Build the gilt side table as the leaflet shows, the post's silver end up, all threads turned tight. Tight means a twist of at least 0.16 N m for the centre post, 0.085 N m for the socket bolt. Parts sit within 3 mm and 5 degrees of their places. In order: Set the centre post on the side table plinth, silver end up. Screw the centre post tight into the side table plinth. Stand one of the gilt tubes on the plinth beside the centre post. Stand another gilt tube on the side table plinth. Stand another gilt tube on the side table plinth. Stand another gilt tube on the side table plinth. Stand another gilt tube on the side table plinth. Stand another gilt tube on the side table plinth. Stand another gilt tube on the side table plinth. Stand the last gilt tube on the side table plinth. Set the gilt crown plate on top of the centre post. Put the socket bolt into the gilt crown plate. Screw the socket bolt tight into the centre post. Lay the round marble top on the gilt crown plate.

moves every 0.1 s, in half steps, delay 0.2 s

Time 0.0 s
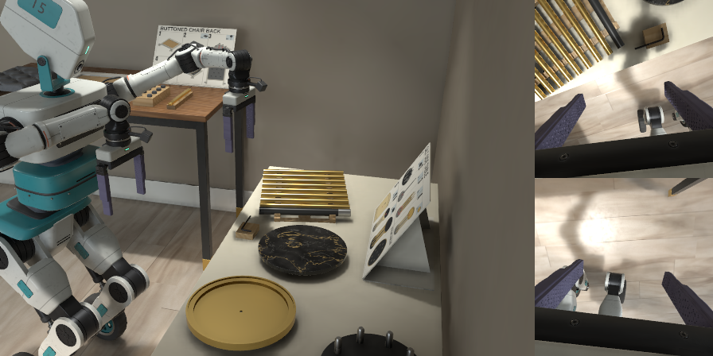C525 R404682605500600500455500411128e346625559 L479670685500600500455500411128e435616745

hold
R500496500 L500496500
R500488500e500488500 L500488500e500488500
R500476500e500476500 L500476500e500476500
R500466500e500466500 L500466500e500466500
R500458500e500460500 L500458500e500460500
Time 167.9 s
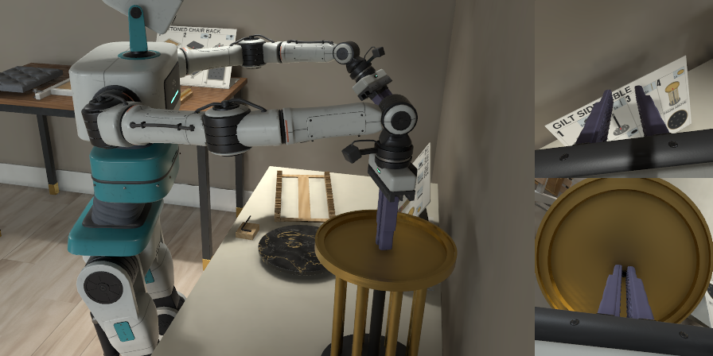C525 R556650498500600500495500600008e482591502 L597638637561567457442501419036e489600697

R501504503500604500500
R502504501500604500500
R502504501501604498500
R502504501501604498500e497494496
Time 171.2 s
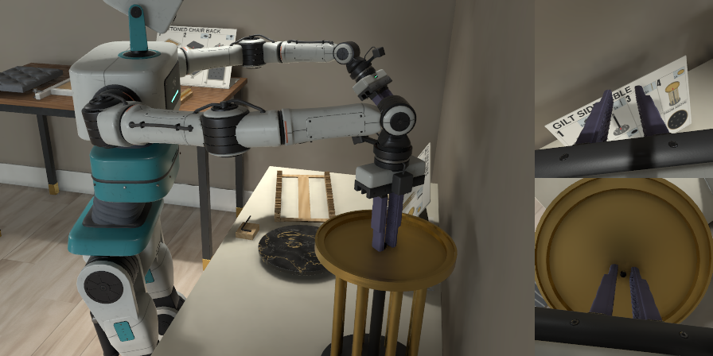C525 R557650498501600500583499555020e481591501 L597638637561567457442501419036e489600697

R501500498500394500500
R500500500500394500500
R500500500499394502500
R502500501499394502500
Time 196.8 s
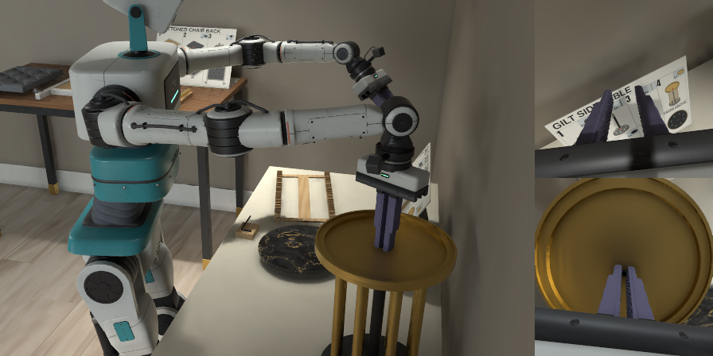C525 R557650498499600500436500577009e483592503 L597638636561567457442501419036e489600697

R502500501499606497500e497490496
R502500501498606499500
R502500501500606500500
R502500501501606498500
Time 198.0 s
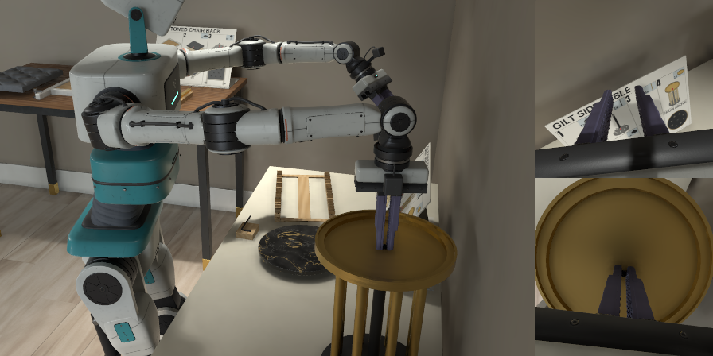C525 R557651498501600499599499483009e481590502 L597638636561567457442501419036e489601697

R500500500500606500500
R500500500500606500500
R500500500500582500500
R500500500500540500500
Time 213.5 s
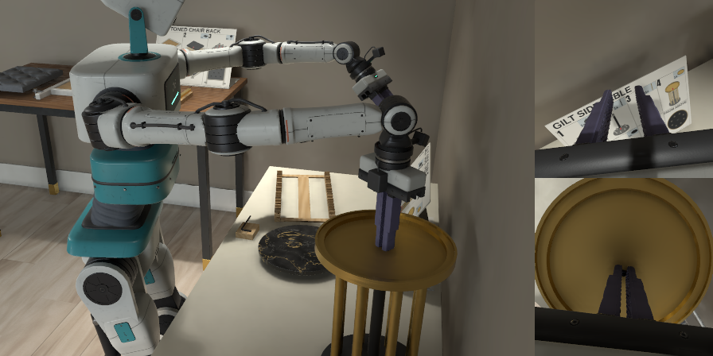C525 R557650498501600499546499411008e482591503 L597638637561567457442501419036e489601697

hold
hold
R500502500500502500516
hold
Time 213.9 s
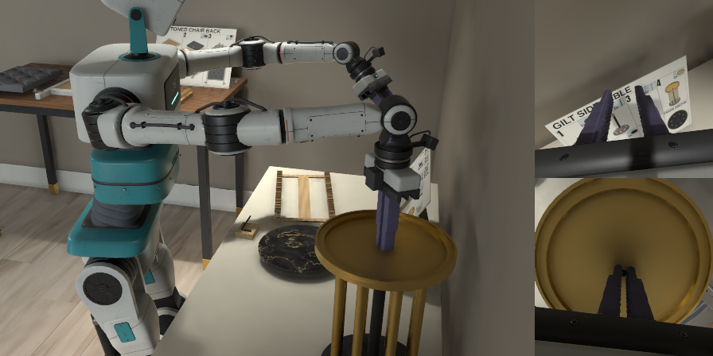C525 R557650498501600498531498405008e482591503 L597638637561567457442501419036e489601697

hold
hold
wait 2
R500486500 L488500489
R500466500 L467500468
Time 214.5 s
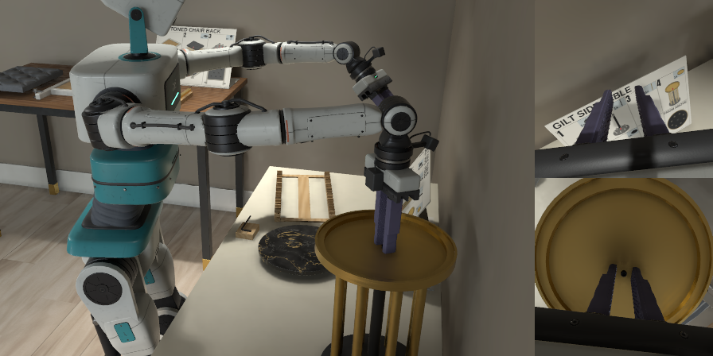C525 R557651498501600498530498405024e482591503 L597638637560567457442501419036e489601697

R500452500 L464498466
R500448500 L480500482
R500460500 L496502495
hold
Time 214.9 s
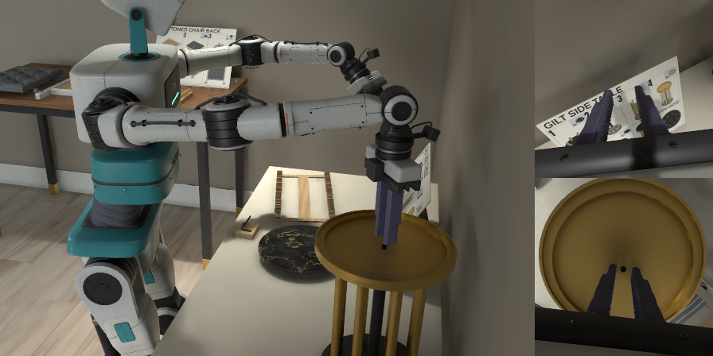C525 R557644498501600498530498405024e482588504 L592638632561567458442501419036e488600700

R500498500
hold
hold
B497500496
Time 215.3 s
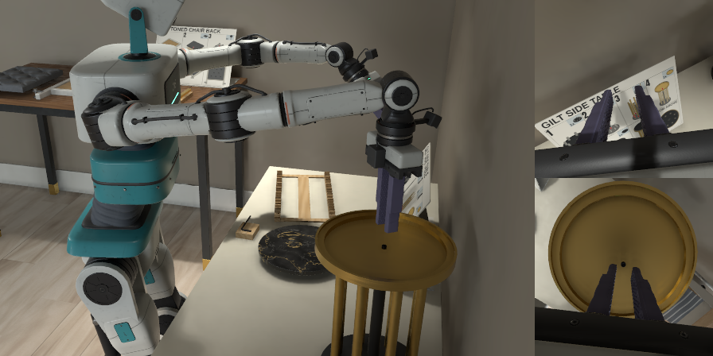C525 R557639498501600498530498405024e483586506 L592638631561567458442501419036e488600700

B486500485
B472501470
R493496496 L493494496 B458502456
R493496496 L494494494 B449502446
B443503440
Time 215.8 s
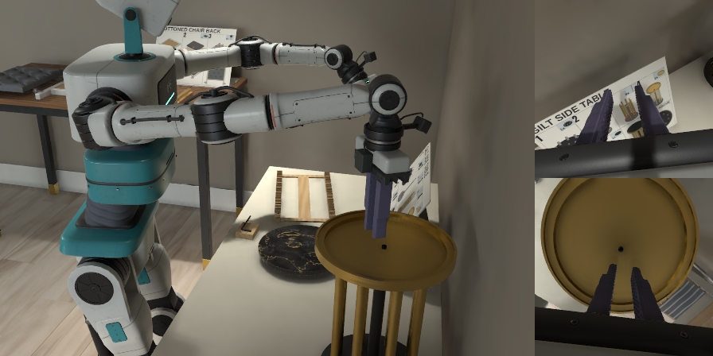C525 R546640491500600498525498403024e473586503 L587639623558568455438501422036e486600696

R498498499 B442503438
B445503441
B452503448
R504502502 B462502459
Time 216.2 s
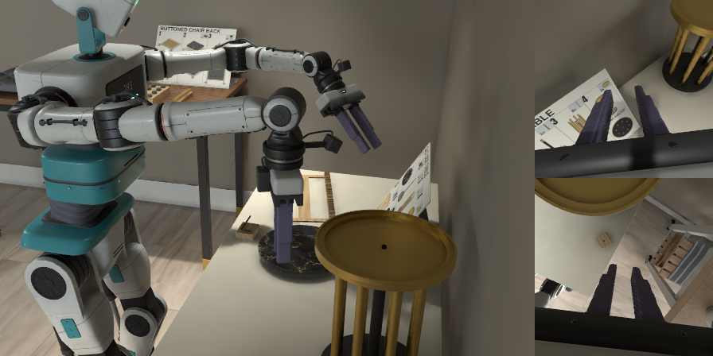C525 R499639470500600498508498400024e429586495 L563638592549567445425501434036e477600683

R505502503 L505502503 B475501473
B490500488
R508504502 L505504503
R508504502
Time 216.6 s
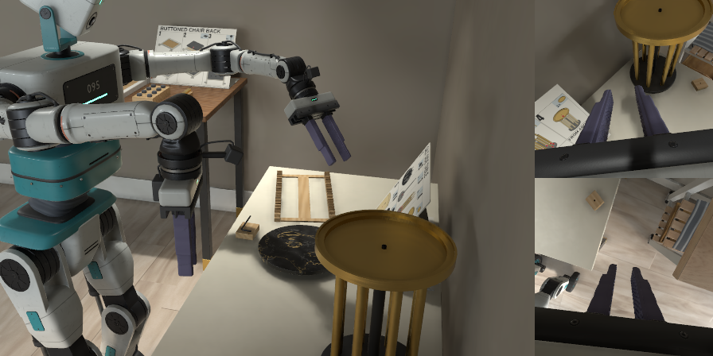C525 R463639461501600498495498400024e397586494 L542637574542567439417501444036e470600674

hold
hold
hold
hold
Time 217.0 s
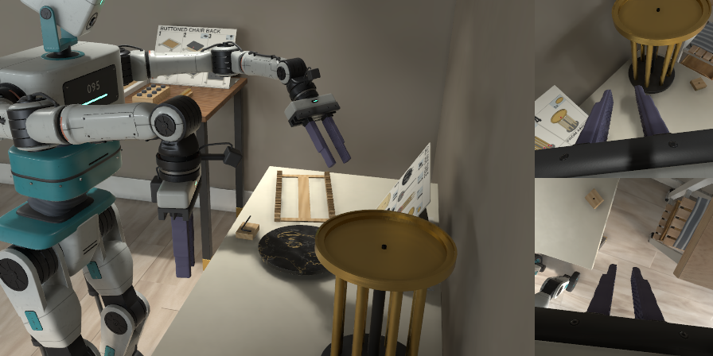C525 R464639461500600498494498400024e398586495 L543638574542567439417501444036e470600674

hold
hold
L475532525514502487540
L453564549529502472540
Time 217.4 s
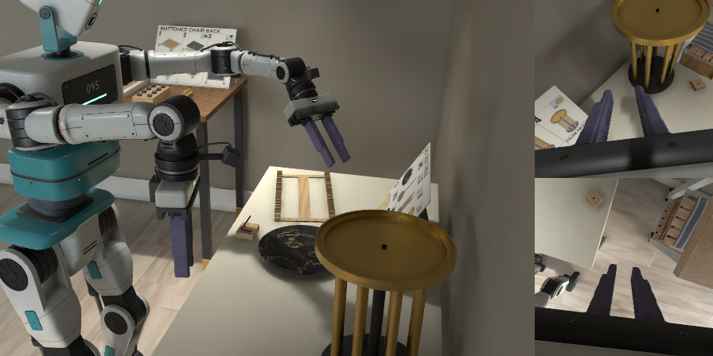C525 R464639461500600498494498400024e398586495 L543638573542567439417501444036e470600674

L443576558531504469540
L441576554529504472540
L442578553528504474540
L442574553525504475540
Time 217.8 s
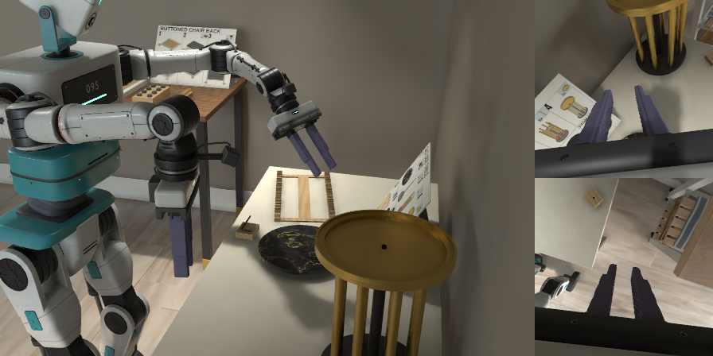C525 R464639461500600498494498400024e398586495 L535649582552569449418524448036e468601684

L441572554525504475540
L439570553523504474540e488530526
L438566555523506474540e488530523
L439562558523506474540e486536522
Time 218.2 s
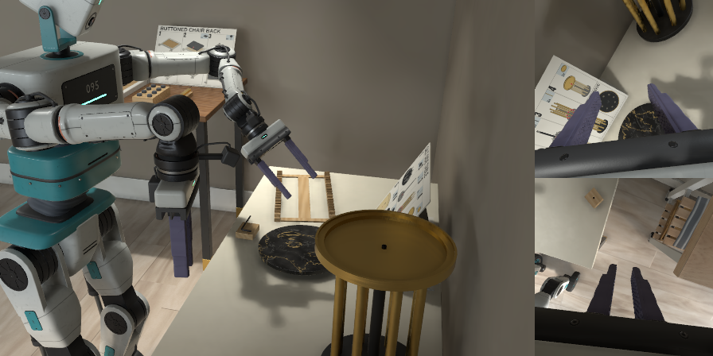C525 R464639461500600498494498400024e398586495 L521665594564566461424549457076e465607693

L435558560522506473528e484540521
L434554562522506471500
L435546565523504470500
L436540568523504467500
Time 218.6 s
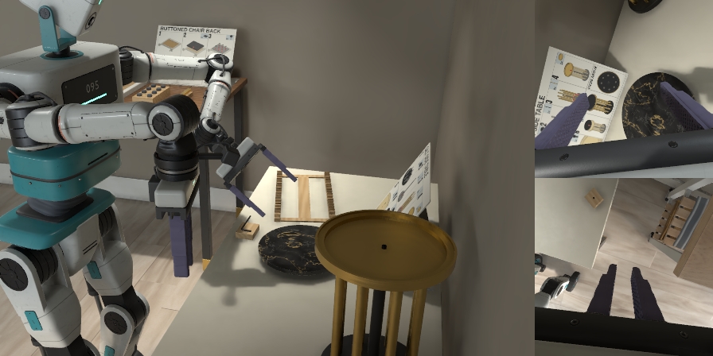C525 R464639461500600498494498400024e398586495 L507679607575558469435570471116e462614698

L438536568523506462500e482548508
L443530567524508461500e476552507
L460526553523506458500e466566509
L481530540520506459500e460570506
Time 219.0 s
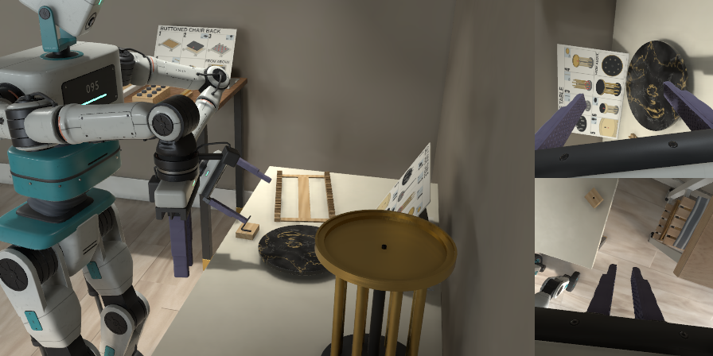C525 R464639461500600498494498400024e398586495 L492689622587542474454588487126e457625701

L509550516515504469500e466566495
L530564498508502481500e479554480
L524544493
L509514496501500498500
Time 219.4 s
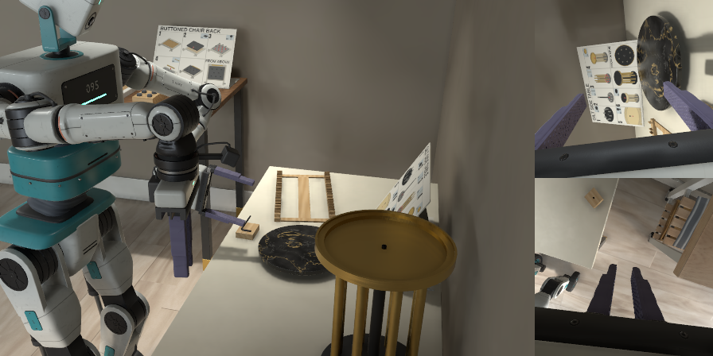C525 R464639461500600498494498400024e398586495 L488697630595519475481598502126e450640702

hold
hold
L503522495
L506544489
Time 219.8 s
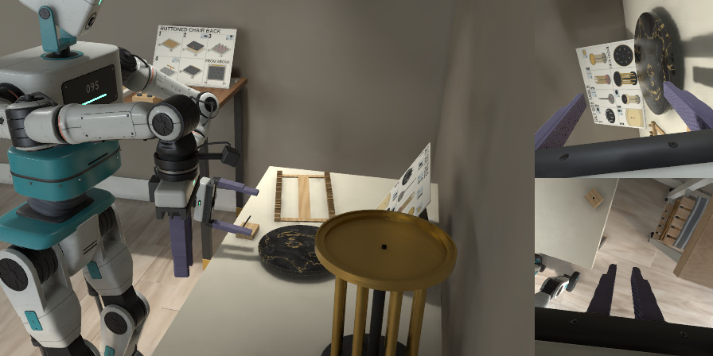C525 R464639461500600498494498400024e398586495 L491703630596515475485599504126e449644699

L508546489
L513538489
L515526492
L521514495
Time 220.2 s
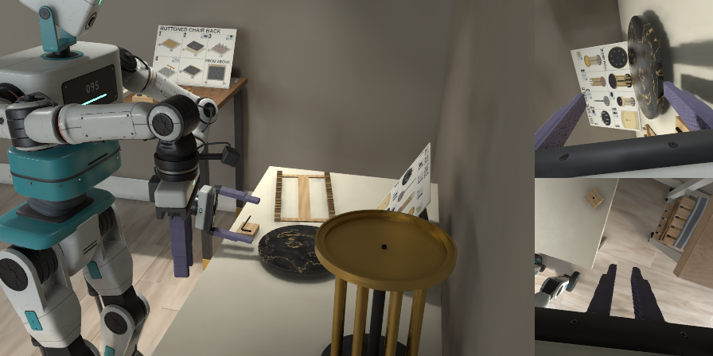C525 R464639461500600498494498400024e397586495 L492710628596515475485599504126e448648695

L524508493
L527502492e512492491
L527500492
L526500494
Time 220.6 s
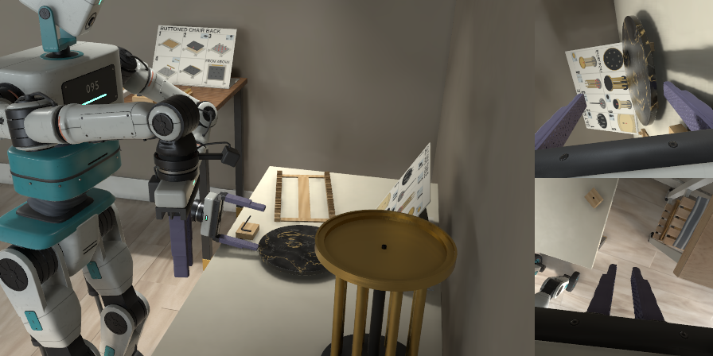C525 R464639461500600498494498400024e397586495 L497714626596516475485599504126e448649693

L527500492
L527500492500502500500
L529500493499500497500
L529500493499500497500
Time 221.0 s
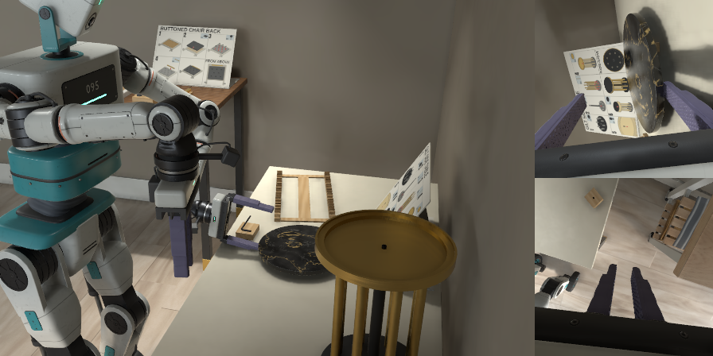C525 R464639461500600498494498400024e398586495 L503714624596516475485599504126e450648691

L527500492
L526500494
L515500497
hold
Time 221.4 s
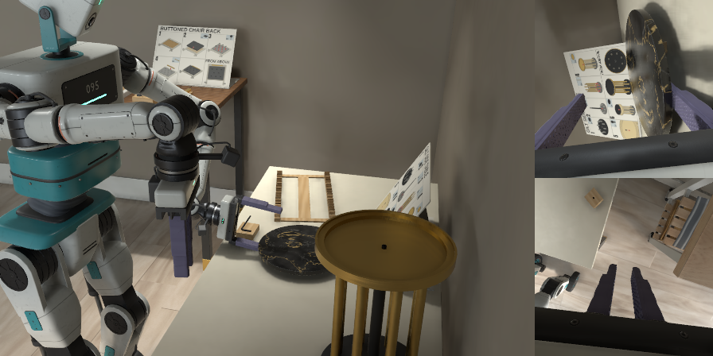C525 R464639461500600498494498400024e398586495 L509714623596514474486599504126e451648689

L500500500
hold
L500500500500500500460
L500500500500500500460
L500500500500500500460
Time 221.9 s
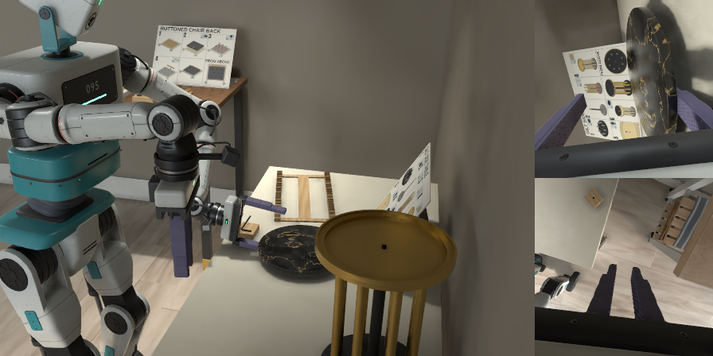C525 R464639461500600498494498400024e398586495 L511714622596514474486599504126e451648689

L500496500500500500460
L503492499500500500460
L503494499500500500460
L503494499498500499460
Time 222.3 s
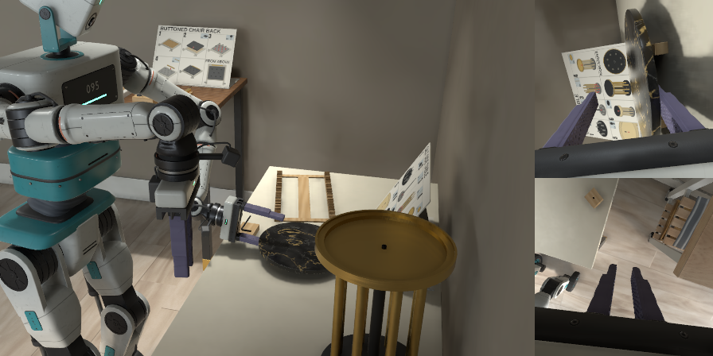C525 R464639461500600498494498400024e398586495 L511714622596515474486599504086e451648689

L503494499498500499460
L504496500500500500460
L503494499501500498460
L503492499499498497460
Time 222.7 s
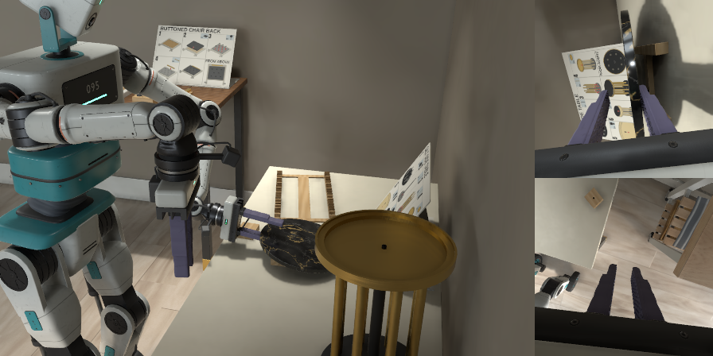C525 R464639461500600498494498400024e398586495 L511715622595515474485599504047e451648689

L500496500501500498478
L503478499498500492500
L487468502e503496499
L472458505495500484500
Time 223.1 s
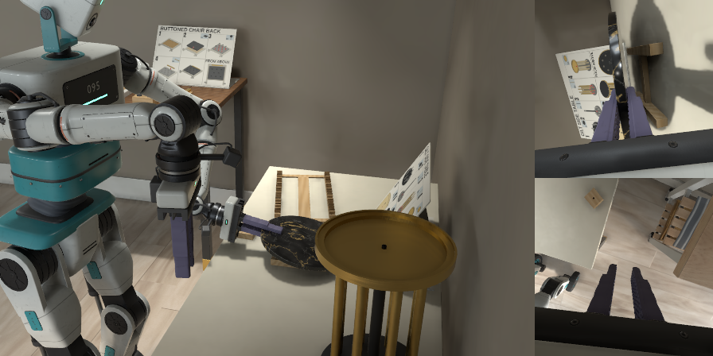C525 R464639461500600498494498400024e398586495 L511716623595519474482598505012e451647689

L475446504495500479500
L485430506495498477500
L495420502494500478500
L501420498
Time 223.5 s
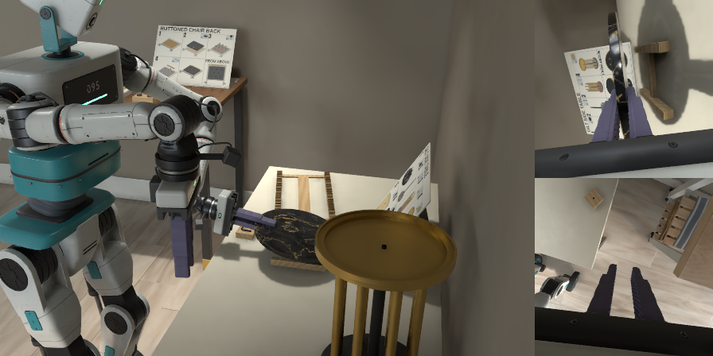C525 R464639461500600498494498400024e398586495 L506709624595516475484599504012e451645692

L503446499
L503472499
hold
hold
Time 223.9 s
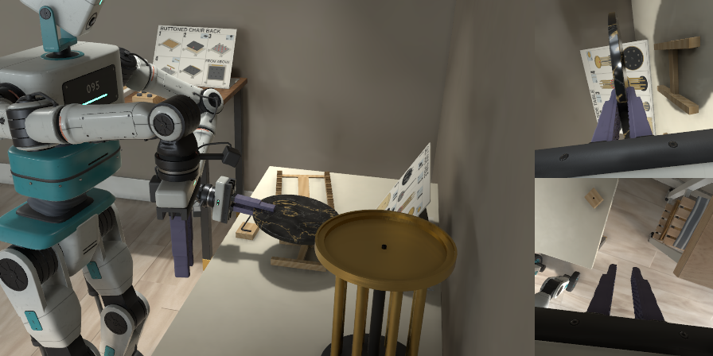C525 R464639461500600498494498400024e398586495 L505699624596513474488599503012e452640697

R496508500500494500500 L504448505496506486500e505480512
R495516502500490500500 L508410507496512486500e507450538
R495518502500488500500 L514390496495512484500e503446540
R496516500501488498500 L511396483495512484500e499460527
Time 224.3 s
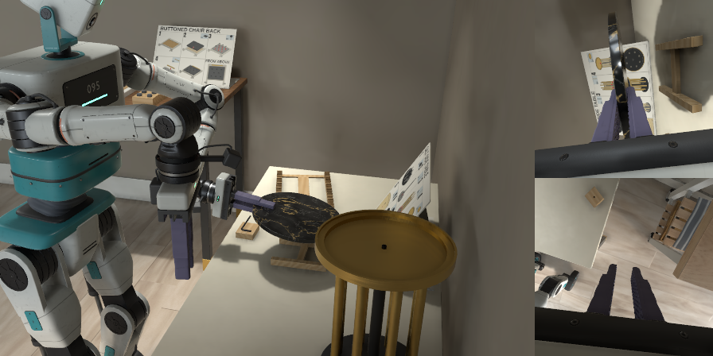C525 R464641461499600498497498400024e397586495 L505694625594515471486599504012e453638699

R497512501 L510398469494512485500e502464517
R497504501500498500500 L512398461494512485500
L512402452494510485500
L514408449492510485500
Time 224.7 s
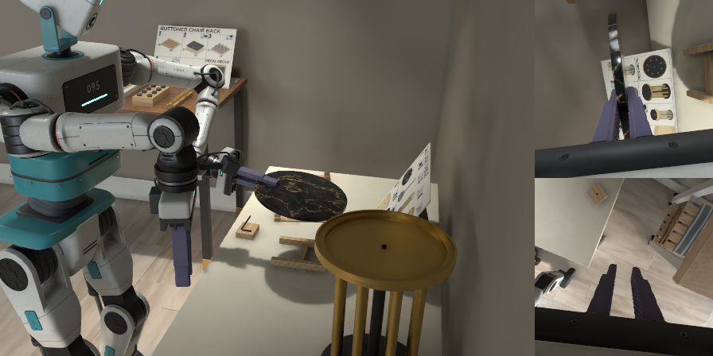C525 R464644461500600499504499400024e395588492 L507675620591515461486599505012e453625708

L514412441492510485500
L513414434492510485500e523486470
L512420432492510485500e528484461
L514424428492510486500
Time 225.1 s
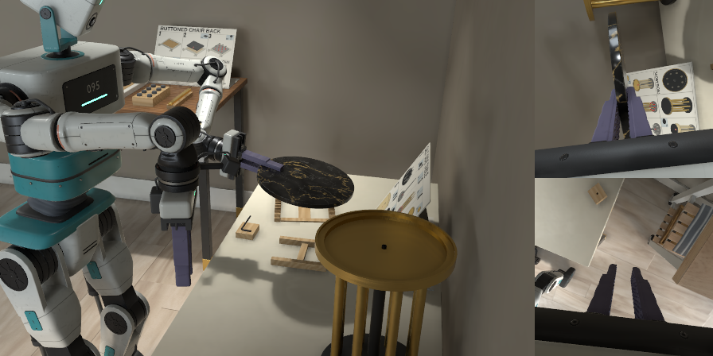C525 R464644461500600498504498400024e395588493 L510659609588515454487599507012e455618708

L515428426492510486500
L516430424492508486500
L514434421492510486500
L514440419492510486500e523494444
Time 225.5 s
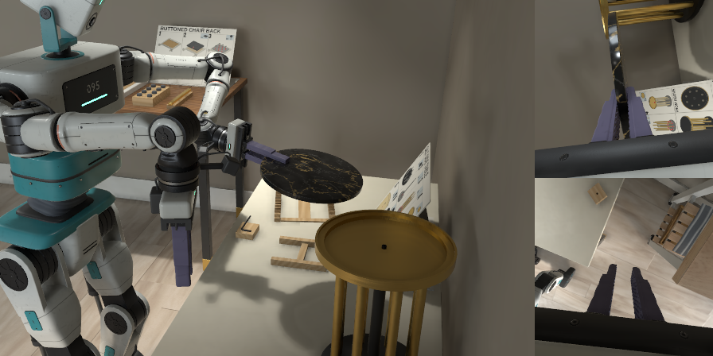C525 R464644461500600498504498400024e395588493 L513647593584514448488599507012e461613700

L515444417492510486500e523492442
L517446418491508488500e520494438
L518452417491508488500e517502436
L519454415489510487500e513504434
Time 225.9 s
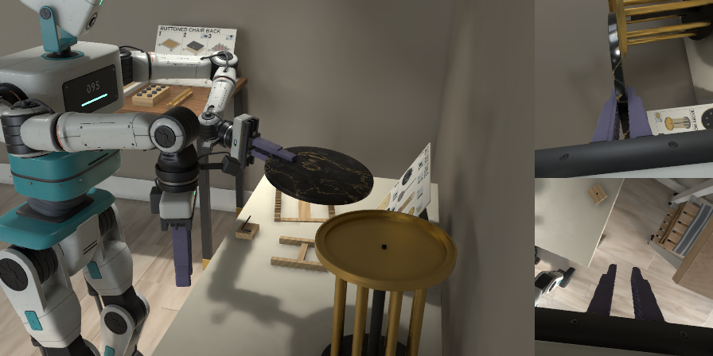C525 R464644461500600498504498400024e395588493 L516639575580514442489599508012e466609688

L519458415491510488500e510504435
L519462415491510488500e508504431
L523466417491508488500e504510434
L525468416490510490500e501516432
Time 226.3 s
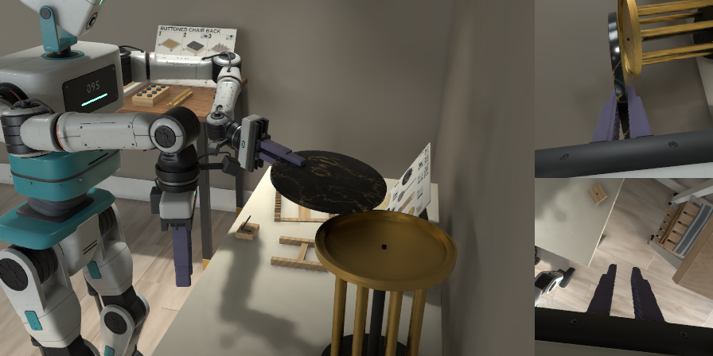C525 R464644461500600498504498400024e395588493 L521634555575514436489599509012e470606674

L527474417491510491500e498514433
L531480419491512491500e494520435
L540486426490514490500e492532436
L546486441490514490500e489540444
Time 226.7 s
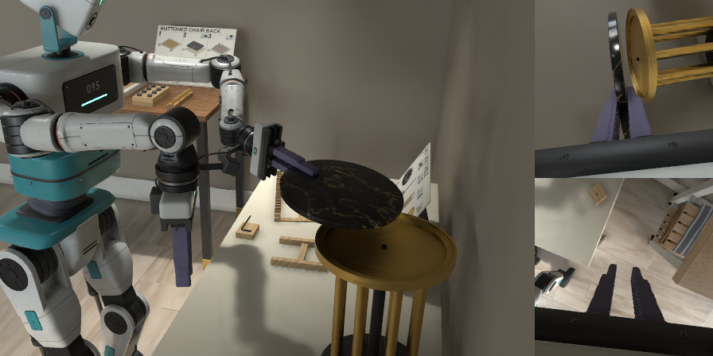C525 R464644461500600498504498400024e395588493 L527632536569513429490599509012e470605659

L531490472491506491500e491536470
L513488498e497526489
Le500526500
hold
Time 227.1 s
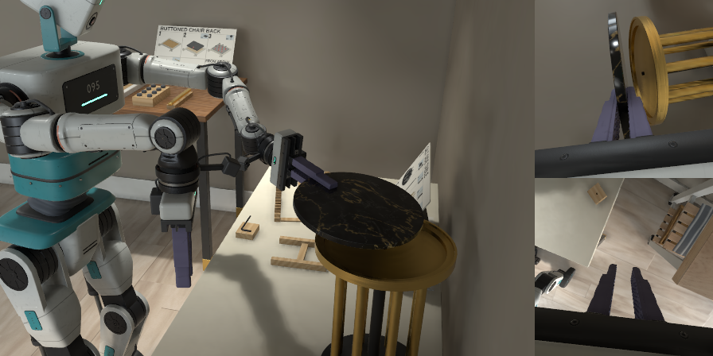C525 R464644461500600498504498400024e395588493 L534633525562513423492599510012e469607647

L496478498487502491500
hold
hold
hold
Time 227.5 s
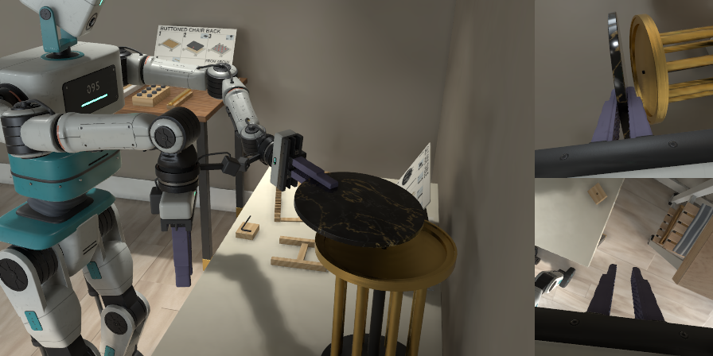C525 R464644461500600498504498400024e396588493 L534633525562511422493599508012e468608647

L494474499486500488500
R495496502
R495494502
hold
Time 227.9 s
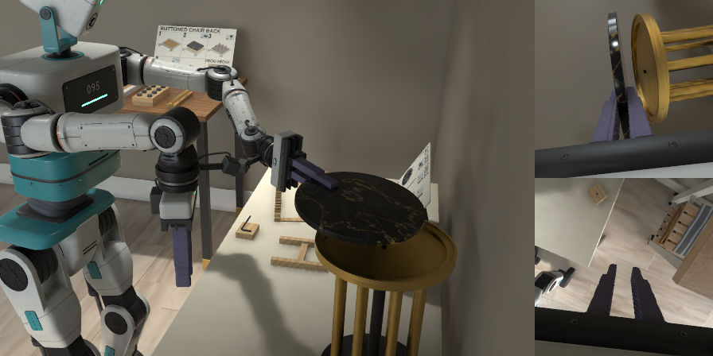C525 R464644461500600498504498400024e396588493 L534633525563509423494600506012e468610647

hold
L495476497488502489500
hold
L497490501492498493500
